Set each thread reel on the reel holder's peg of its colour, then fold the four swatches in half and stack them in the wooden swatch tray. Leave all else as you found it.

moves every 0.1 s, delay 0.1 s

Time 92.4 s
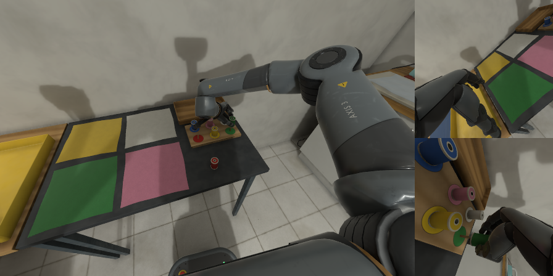C548 R528621387568573502496501600024t516525623i525565624m506566624r486543556e561536323 L364580275500600501521500402096t517513622i529394623m506393625r482393621e394590189 E488548

hold
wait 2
R500501499
R500502499
R500503500
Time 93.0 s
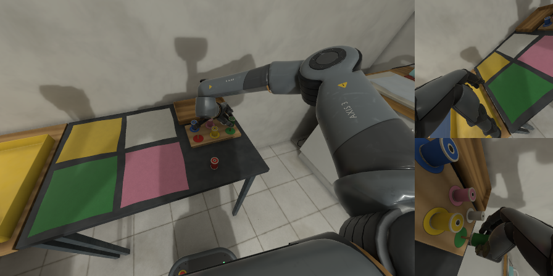C548 R527622387568574502496501600024t516525623i525565624m506566624r486543556e561536323 L364580275500600501521501402096t517513622i529394623m506393625r482393621e394590189 E488548

R500504500
R500505500
R500505500
R500505500
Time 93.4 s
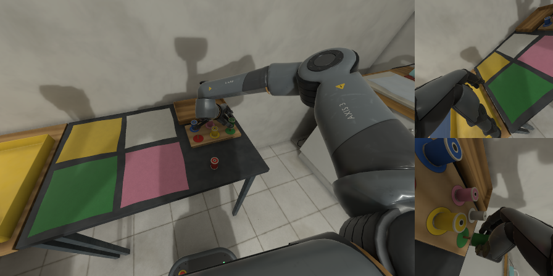C548 R527624387568574502496501600024t516525623i525565624m506566624r486543556e560537323 L364580275500600501521501402096t517513622i529394623m506393625r482393621e394590189 E488548

R500505500
R501505500
R501505500
R500505500
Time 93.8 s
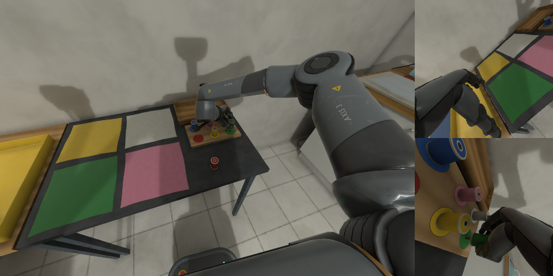C548 R527626387568574502496501600024t516525623i525565624m506566624r486543556e560539324 L364580275500600501521501402096t517513622i529394623m506393625r482393621e394590189 E488548

R500505500t502510498
R500505500
R500505500
R500505499
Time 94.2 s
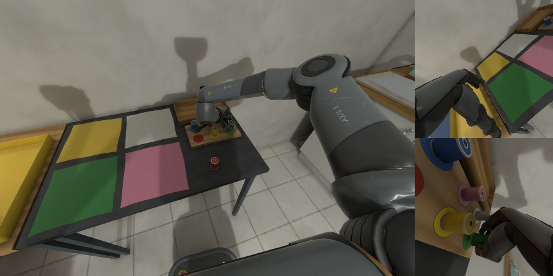C548 R527628387568574502496501600024t517525623i525565624m506566624r486543556e559540324 L364580275500600501521501402096t517513622i529394623m506393625r482393621e394590189 E488548

R500505499
R500505500
R500505500
R500503500
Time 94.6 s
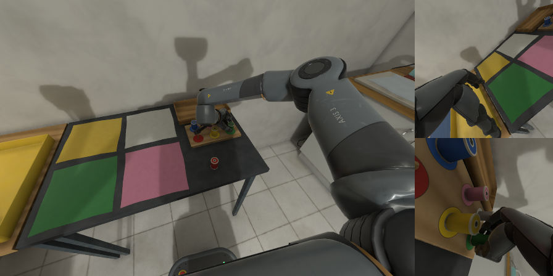C548 R527630387568574502496501600024t518525623i525565624m506566624r486543556e558541324 L364580275500600501521501402096t517513622i529394623m506393625r482393621e394590189 E488548

hold
hold
Rt500507499i500497500m500495499
R500501500t500502500i500499500m500498500
Rt500499500i500501500m500501500
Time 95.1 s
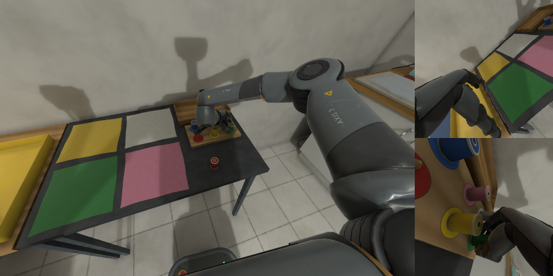C548 R527631387568574502496501600024t517524623i525565624m506566625r486543556e558542324 L364580275500600501521501402096t517513622i529394623m506393625r482393621e394590189 E488548

Rt500499500
Rt500499500i500502500m500502500
R501500500t501498500i500503500m500503500
Rt501494500i501507500m500507500r500499502
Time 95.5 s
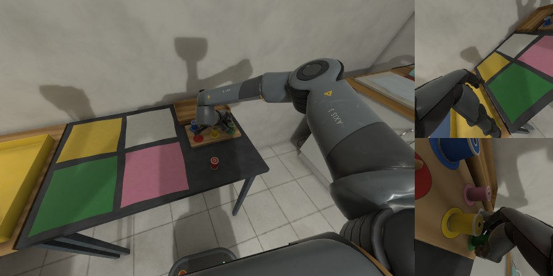C548 R527631387568574502496501600028t517523623i525566624m506568625r486543556e558542324 L364580275500600501521501402096t517513622i529394623m506393625r482393621e394590189 E488548

Rt500491500i501511500m500511500r500499505
Rt499494500r500499505
Rr500499505
Ri500502500r500499505
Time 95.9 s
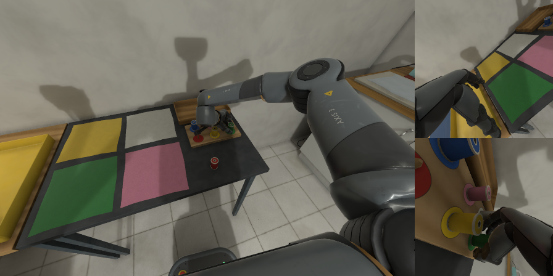C548 R528631387568574502496501600045t517515623i526577624m506577625r487542560e558542324 L364580275500600501521501402096t517513622i529394623m506393625r482393621e394590189 E488548

Ri500501500r500499505
hold
Rm500502499
hold
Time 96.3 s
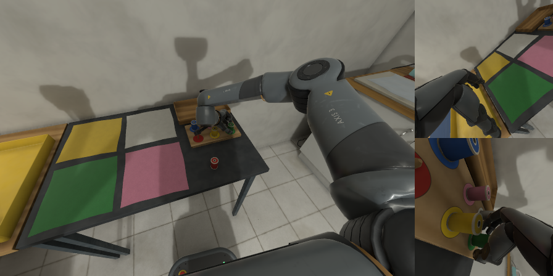C548 R528631387568574502496501600047t517515623i526578624m506578625r487541566e558542324 L364580275500600501521501402096t517513622i529394623m506393625r482393621e394590189 E488548

Rm500503500
hold
hold
R500492501
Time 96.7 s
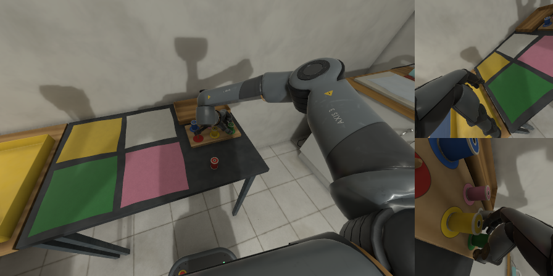C548 R528631387568574502496500600047t517515623i526579624m506579624r487541566e558542324 L364580275500600501521501402096t517513622i529394623m506393625r482393621e394590189 E488548

R499483501m500503500
R499474500m500500501
R499469499m500499500
R498472494499500502500m500498500
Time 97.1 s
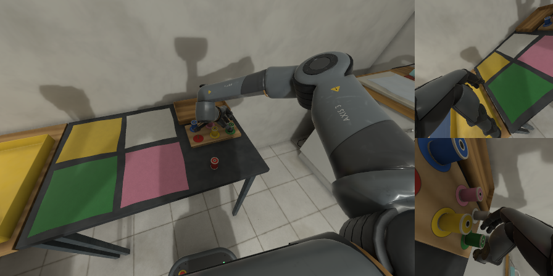C548 R527625387568574502496501600049t517515623i526579624m506581625r487541566e560538323 L364580275500600500521500402096t517513622i529394623m506393625r482393621e394590188 E488548

R495479488499500505500
R493487480499499508500
R491494473499499512500
R490497470499498513500
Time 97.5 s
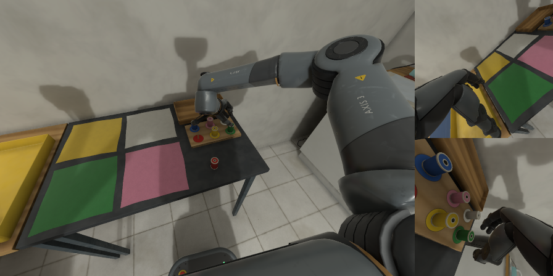C548 R525615382562578502495501600048t517515623i526579624m506579625r487541566e566531321 L364580275500600501521500402096t517513622i529394623m506393625r482393621e394590189 E488548

R489498469499498513500
R489499469498498514500
R488500468498498514500e520493491
R489500469498498513500
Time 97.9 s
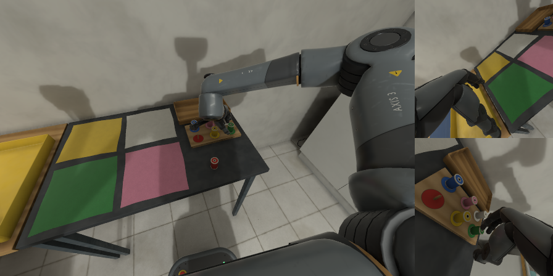C548 R520615369545589502492502600048t517515623i526579624m506579625r487541566e575528318 L364580275500600501521500402096t517513622i529394623m506393625r482393621e394590189 E488548

R489500469499499513500
R489499469499499514500
R490499469498498513500
R490500469498498513500
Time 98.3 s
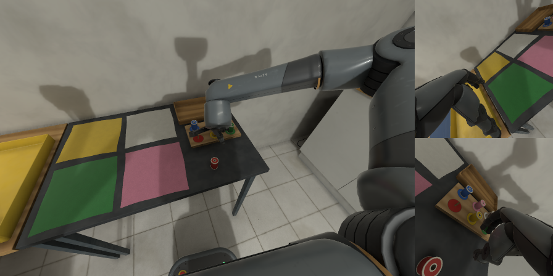C548 R514615355526596502489501599048t517515623i526579624m506579625r487541566e583526314 L364580275500600501521500402096t517513622i529394623m506393625r482393621e394590189 E488548

R489501469499498513500
R490503472499498513500
R492507476499498512500
R495516484499499508500
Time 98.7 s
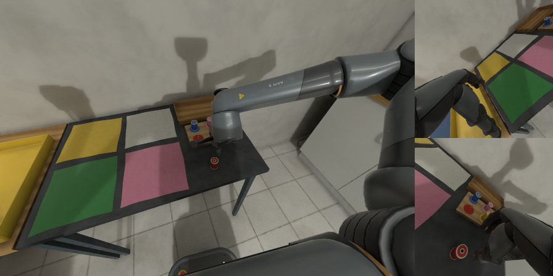C548 R509615342507600501485500599048t517515623i526579624m506579625r487541566e590527311 L364580275500600501521500402096t517513622i529394623m506393625r482393621e394590189 E488548

R497525492
R498531497
R499532499
R500527500e492513508
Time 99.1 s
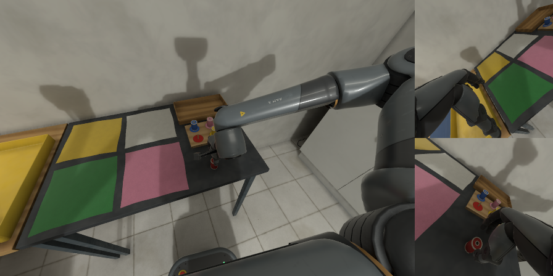C548 R507625337500600500484500599048t517515623i526579624m506579625r487541566e589532313 L364580275500600501521501402096t517513622i529394623m506393625r482393621e394590189 E488548

R501519500e492508506
R501509500
hold
R500500500
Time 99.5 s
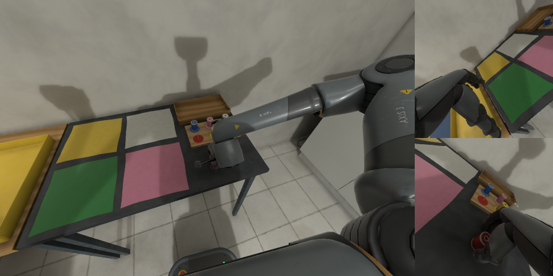C548 R507634337500600500484500599048t517515623i526579624m506579625r487541566e586537315 L364580275500600501521501402096t517513622i529394623m506393625r482393621e394591189 E488548

hold
R500500500
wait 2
R501500500t500505500i500495500m500495500
hold
R501500499m500495500
Rt500504500i500496500m500495500
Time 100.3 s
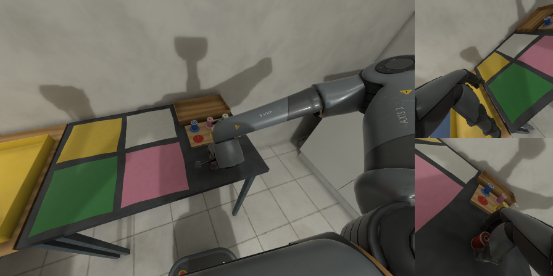C548 R508634337500600500484500599041t517518623i526575624m506576625r487541566e587537315 L364580275500600501521501402096t517513622i529394623m506393625r482393621e394591189 E488548

Ri500496500m500495500
Rt500503500i500496500m500495500
Rt500504500i500496500m500495500
Ri500496500m500495500
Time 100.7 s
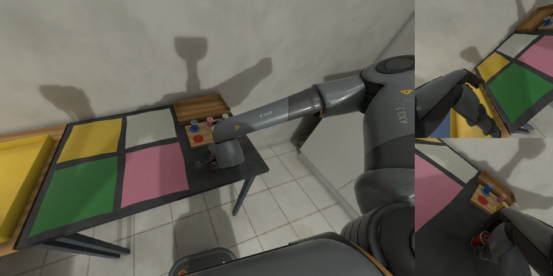C548 R508634337500600500484500599032t517521623i526570624m506570625r487541566e587537315 L364580275500600501521501402096t517513622i529394623m506393625r482393621e394591189 E488548

Rt500504500i500496500m500495500
Rt500501500i500496500m500495500
Rt500499500i500496500m500500499
Ri500498500m500501499
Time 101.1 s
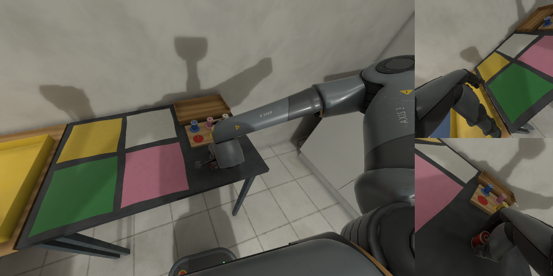C548 R508634337500600500484500599025t517524624i525566625m506565625r487541566e587537315 L364580275500600501521501402096t517513622i529394623m506393625r482393621e394591189 E488548

Rt501508499m500497499
Rt501514497i500497499m500493498r500500497
Rt501511498i500498499m500494499
Rt501510498i500496499m500494498r500500497
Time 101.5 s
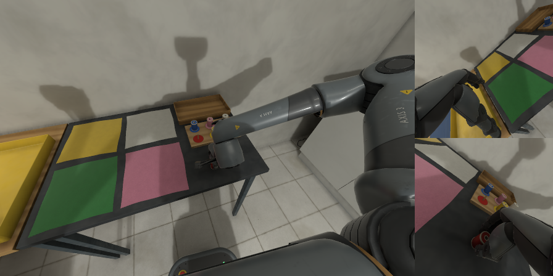C548 R508634337500600500484500599024t517525623i525565625m506565624r487541566e587537315 L364580275500600501521501402096t517513622i529394623m506393625r482393621e394591189 E488548

Rt501511498i500495499r500500497
Rr500500497
R500499500r500500497
R500494500r500500497
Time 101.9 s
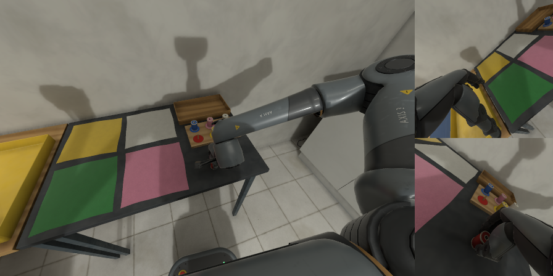C548 R508634337500600500484500599023t517525623i525565625m506564625r487541562e587537315 L364580275500600501521501402096t517513622i529394623m506393625r482393621e394591189 E488548

R500487500
R500480500r500501497
R500475500
R500475500500499500500
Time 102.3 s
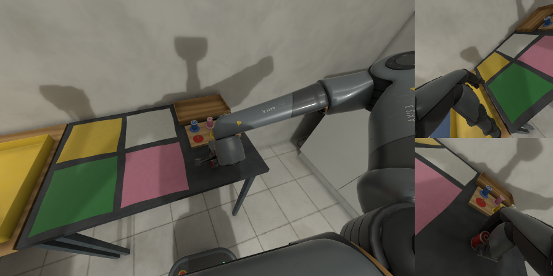C548 R508629337500600500484500599023t517525624i525565625m506564625r487541558e588534313 L364580275500600501521500402096t517513622i529394623m506393625r482393621e394591188 E488548

R499476502r500501499
R497480506
R495485510
R492491515
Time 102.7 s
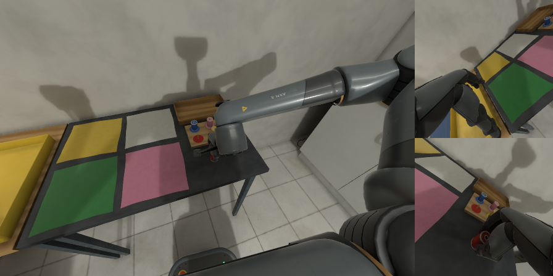C548 R507619338500600500484500599023t517525624i525565625m506564625r486542556e591529311 L364580275500600501521501402096t517513622i529394623m506393625r482393621e394591189 E488548

R490496520
R489499523
R489500523
R489500522
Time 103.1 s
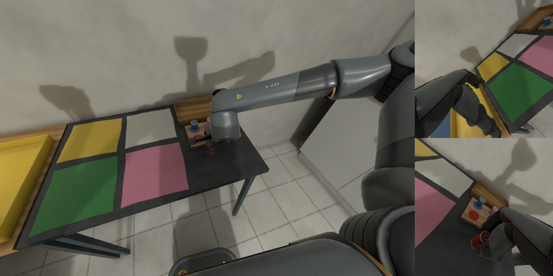C548 R503616346500600500484500599023t517525624i525565625m506565625r486542556e588529313 L364580275500600501521501402096t517513622i529394623m506393625r482393621e394591189 E488548

R488500522
R488500523
R489500523
R489499523e486501506
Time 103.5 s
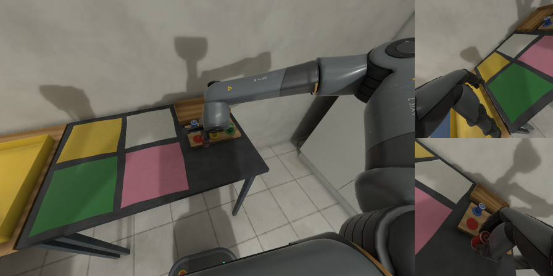C548 R498617355500600500484501599023t517525624i525565625m506564625r486542556e582531316 L364580275500600501521501402096t517513622i529394623m506393625r482393621e394591189 E488548

R488499523
R488499523
R489501522
R490502521
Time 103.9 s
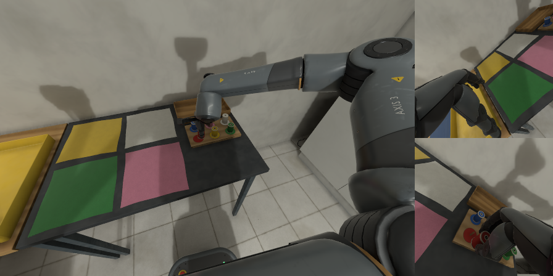C548 R493616365500600500484501599023t517525624i525565625m506564625r486542556e576532319 L364580275500600501521501402096t517513622i529394623m506393625r482393621e394590189 E488548

R491504518
R494507512
R498508505
R500505501
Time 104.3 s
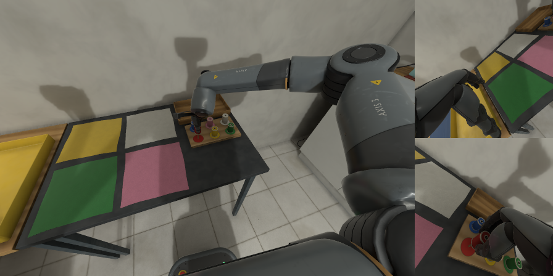C548 R489618373500600499484501599023t517525624i525565625m506565625r486542556e571535321 L364580275500600501521501402096t517513622i529394623m506393625r482393621e394590189 E488548

R500502500
R500500500
hold
hold
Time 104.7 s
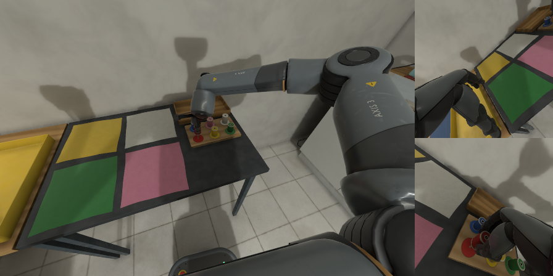C548 R489619373500600500484500599023t517525624i525565625m506564625r486542556e570536321 L364580275500600501521501402096t517513622i529394623m506393625r482393621e394590189 E488548

R500500500
R500502500t500510498m500493498
R500504500
R500505500
R500505500
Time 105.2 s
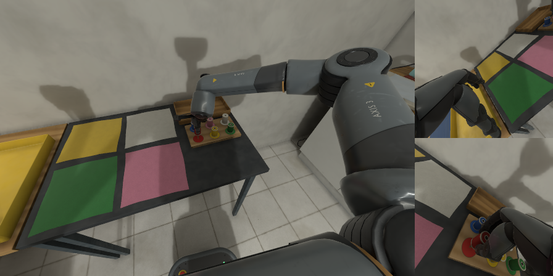C548 R489620373500600500484500599023t517525624i525565625m506564625r486542556e570536321 L364580275500600501521501402096t517513622i529394623m506393625r482393621e394590189 E488548

R500505500
R501506500
R501506500
R500506500
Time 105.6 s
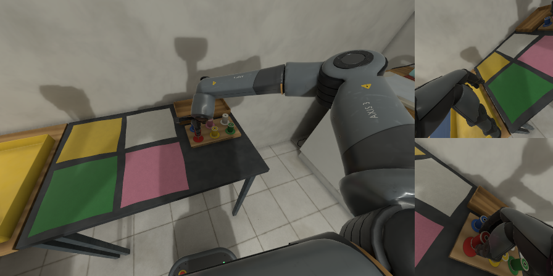C548 R489623373500600500484500599023t516525624i525565625m506564625r486542556e570537322 L364580275500600501521501402096t517513622i529394623m506393625r482393621e394590189 E488548

R500505499
R500505499
R500505500
R500506500
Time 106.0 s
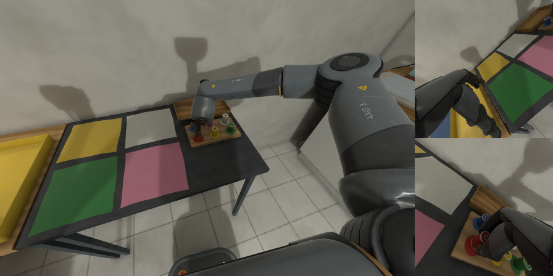C548 R489625373500600500484500599023t516525624i525565625m506564625r486542556e569538322 L364580275500600501521501402096t517513622i529394623m506393625r482393621e394590189 E488548

R500506500
R501506500
R501505500
R500505500
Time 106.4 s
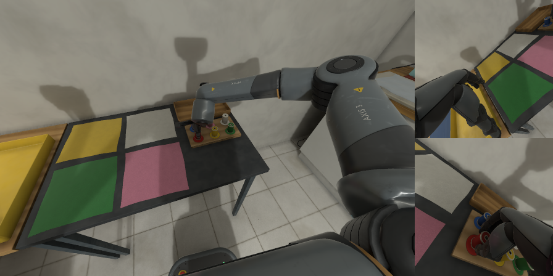C548 R489628373500600500484500599023t516525624i525565625m506564625r486542556e569540322 L364580275500600501521501402096t517513622i529394623m506393625r482393621e394590189 E488548

R499505500
R500504500
R500502500
hold
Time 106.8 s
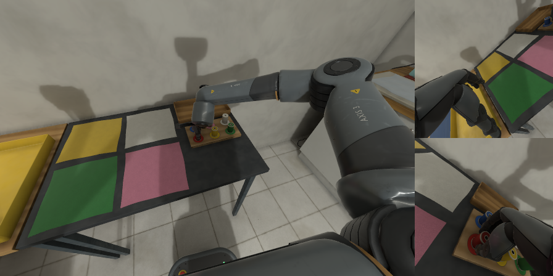C548 R489630373500600500484500599023t516525624i525565625m506564625r486542556e568541322 L364580275500600501521501402096t517513622i529394623m506393625r482393621e394590189 E488548

hold
Rt501505499i500498499m500496498
Rt500499500i500499500m500499500
Ri500501500m500501500
Rt500499500i500502500m500502500
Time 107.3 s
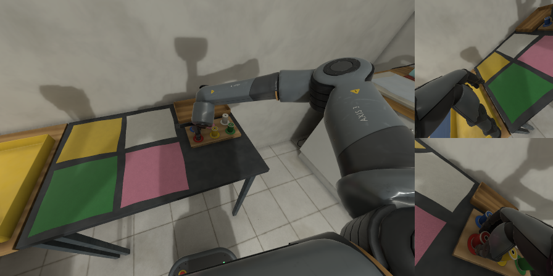C548 R489630373500600500484500599024t517523624i525565624m506564625r486542556e568541323 L364580275500600501521501402096t517513622i529394623m506393625r482393621e394590189 E488548

Rt500499500i500503500m500503500
Rt500498500i500503500m500503500
Rt500493500i501509500m500510500r500499504
Rt500491500i501511500m500512500r500498506
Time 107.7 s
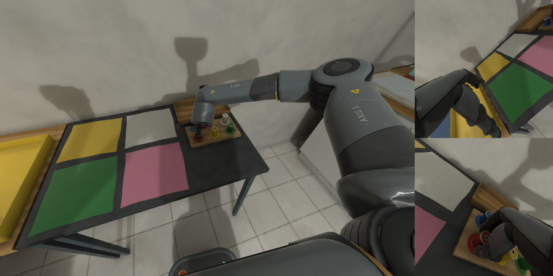C548 R489630373500600500484500599029t517522624i525568625m506567625r486542556e568541322 L364580275500600501521500402096t517513622i529394623m506393625r482393621e394590189 E488548

Rt500494500i501509500r500498507
Rr500499506
Rr500500504
hold
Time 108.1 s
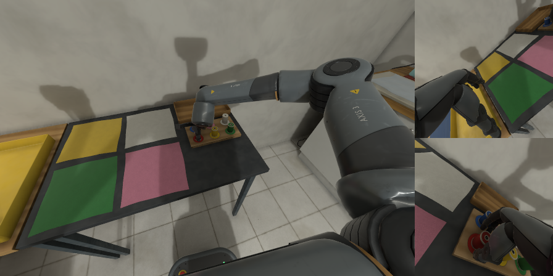C548 R489630373500600500484500599047t516514624i526578625m506579625r487540564e568541322 L364580275500600501521501402096t517513622i529394623m506393625r482393621e394590189 E488548

Rr500500501
Rr500500501
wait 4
R500493500
R500486500
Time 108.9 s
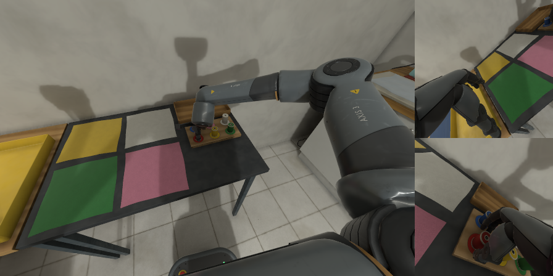C548 R489630373500600500484500599048t516514624i526579625m506579625r487540567e568541322 L364580275500600501521501402096t517513622i529394623m506393625r482393621e394590189 E488548

R500480500
R500477499
R501475500500501500500
R500476500
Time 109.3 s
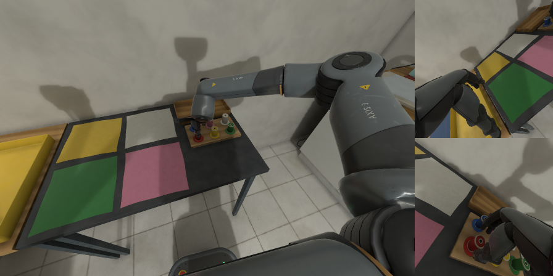C548 R489622373500600500484500599048t516514624i526579625m506579625r487540567e570537322 L364580275500600501521501402096t517513622i529394623m506393625r482393621e394590189 E488548

R500480500
R500486499
R500493500
hold
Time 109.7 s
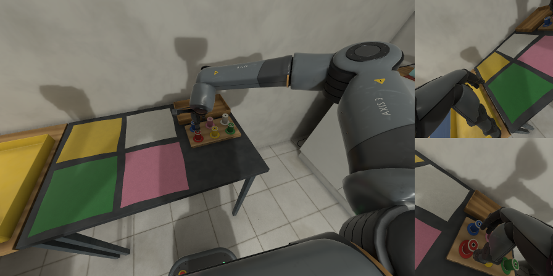C548 R489614373500600500484500599048t516514624i526579625m506579625r487540567e572533320 L364580275500600501521501402096t517513622i529394623m506393625r482393621e394590189 E488548

hold
hold
hold
Lr501508501
Lr503537497
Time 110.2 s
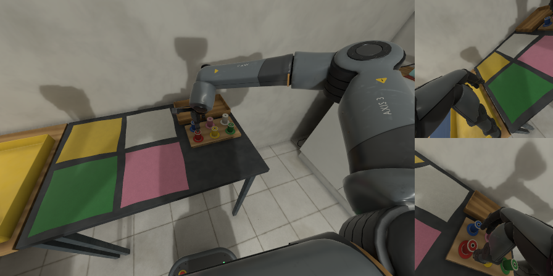C548 R489613373500600500484500599048t516514624i526579625m506579625r487540567e572533320 L364580275500600501521501402096t517513622i529394623m506393625r482393621e394590189 E488548

Lr505562472
Lr504554453
Lr501527452
hold
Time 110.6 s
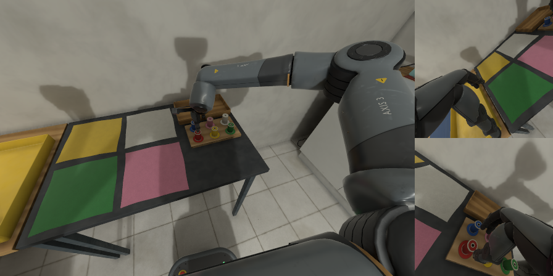C548 R489613373500600500484500599048t516514624i526579625m506579625r487540567e572533320 L364580275500600501521501402096t517513622i529394623m506393625r487458585e394590189 E488548

Lr500500490
Lr500500497
R499499498t500501500m500499500 L502502504t500495502i499505501m500506500
R497499495500499500500t501506500i500497500m500497500r500500499 L505505512t500489502i499511501m500511500r500500499
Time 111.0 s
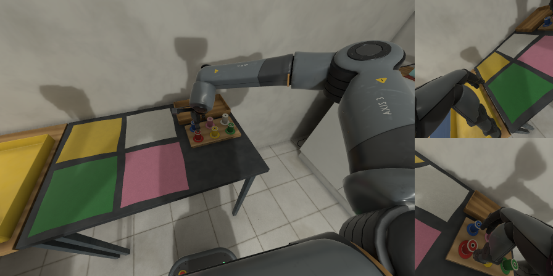C548 R489613373500600500484500599048t516514624i526579625m506579625r487540567e572533320 L364580275500600501521501402096t517513622i529394624m506393625r487460568e394590189 E488548

R495499491t500503500i500498500r500499500 L508508522t500489502i499511501m500512500
R494499488500499500500t500503500i500498500r500499500 L510510529500499500500t500490500i499512500m500512500
R492499486500498500500t500509499i500495500m500495499r500500498 L512512533t500490500i499511500m500512500
R492499486t500503500i500498500m500498500r500501500 L512513533500499500500t500490500i499511500m500512500
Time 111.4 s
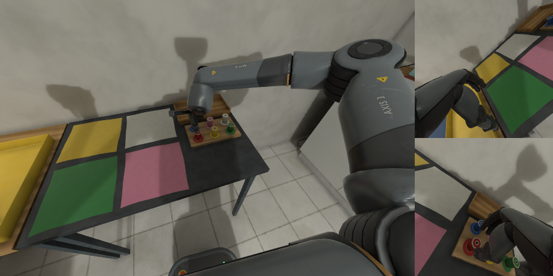C548 R487613369500600500483500599041t517518624i526576625m506576625r487540566e571532320 L367584285500600500522500403074t517499624i528410625m506408625r487460567e392589191 E488548

R492499486500498500500t500499500m500499500 L512513533t500488500i499511500m500512500
R492500487500498500500m500502500 L512512533501499501500t500489500i499510500m500511500
R492502487500498500500m500501500r500500501 L512512533t500491500i500505500m500505500
R493504487 L513513533500499500500t500498500i500503500m500502500
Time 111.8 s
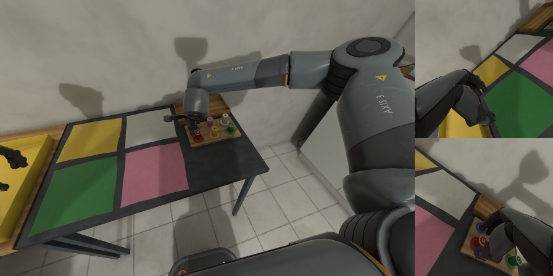C548 R483613363500600500480500598039t517519624i526575625m506575624r487541566e570532321 L372589300500600500524500403046t517486624i526423625m506423625r487460567e387586197 E488548

R493504488500498500500 L513513533t501481496i499511498m500511497r500500498
R493504488e494498501 L512513532501499500500t500498500i500501500m500501500r500500499
R492504488e493497501 L513513530501499500500t501487498i500506499m500506499r500500499
R492505487500499500500 L516514527t499507501i500495500m500495501r500500501
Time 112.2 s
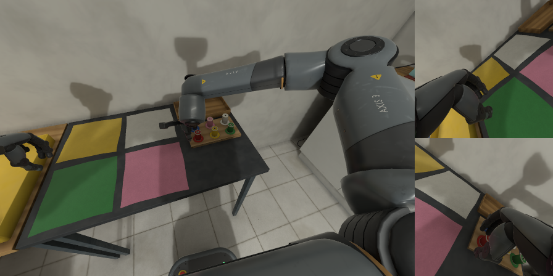C548 R480614358500600500478500598039t517519624i526575625m506575625r487540567e568531321 L378595314500600500525500403031t517476623i526428624m506428624r487460566e382583206 E488548

R493505488500498500500 L518514523501499500500
R494506488 L521515519i500496501m500496501
R493506488499499500500 L523517514500499500500
R493507488499499500500 L525518510
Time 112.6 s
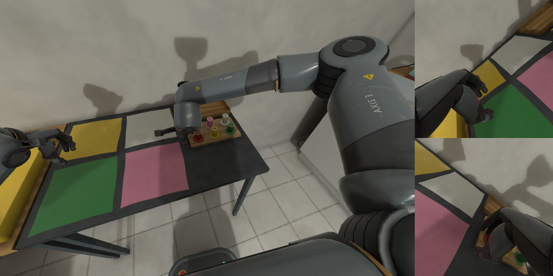C548 R477617352500600500476500597039t517519624i526575625m506575625r487540567e565532322 L386601323500600500526500403039t517481623i526425625m506425624r487460567e380583214 E488548

R493507489500499500500 L527519506e502505505
R493508488500498500500 L530520502501500500500
R493508489 L531520499501499500500
R493509489 L531520498
